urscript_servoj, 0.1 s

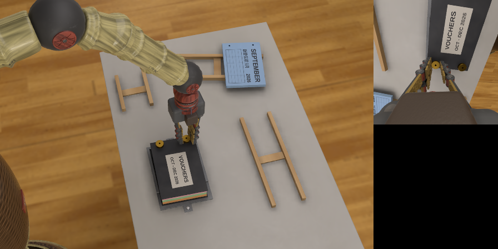R joints -10 44 30 71 0 36 93, 679 113 72, -1 0 -100, -99 -12 1, 23. Torso joints 392. Base. Camera 481 -736 1455, 13 54 -83, 97 -24 -1
servoj([-0.1704, 0.7627, 0.5284, 1.2308, 0.0043, 0.6250, 1.6145])
rq_move(210)
set_torso([0.392])
set_base([0.000, 0.000, 0.0000])

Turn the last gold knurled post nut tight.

servoj([-0.1707, 0.7671, 0.5256, 1.2247, 0.0006, 0.6337, 2.1065])
rq_move(219)
set_base([0.000, 0.000, -0.0003])
